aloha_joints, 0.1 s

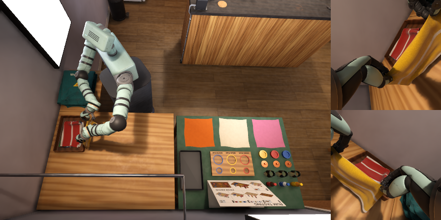R joints 70 -15 -63 72 70 -139 173, 405 194 177, 13 20 -97, 83 -56 0, 0, tips 14 37 102, 18 48 104, 4 49 104. L joints 102 81 -127 111 53 -23 52, 493 331 176, 13 21 -97, -83 56 1, 1, tips 14 -35 103, 18 -48 105, 4 -49 105. Torso joints 314. Base. Camera 190 847 1495, -24 -29 -93, -84 54 4
[1.779, 1.410, -2.217, 1.937, 0.921, -0.405, 0.899, 0.01, 0.014, -0.035, 0.103, 0.018, -0.048, 0.105, 0.004, -0.049, 0.105, 1.230, -0.255, -1.106, 1.251, 1.214, -2.434, 3.021, 0.00, 0.014, 0.037, 0.102, 0.018, 0.048, 0.104, 0.004, 0.049, 0.104, 0.314, 0.000, 0.000, 0.000]

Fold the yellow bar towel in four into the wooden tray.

[1.778, 1.409, -2.217, 1.935, 0.920, -0.403, 0.899, 0.00, 0.015, -0.046, 0.099, 0.017, -0.039, 0.101, 0.004, -0.045, 0.103, 1.231, -0.255, -1.106, 1.249, 1.213, -2.432, 3.019, 0.00, 0.014, 0.045, 0.099, 0.017, 0.041, 0.101, 0.004, 0.045, 0.103, 0.314, 0.000, -0.001, -0.012]
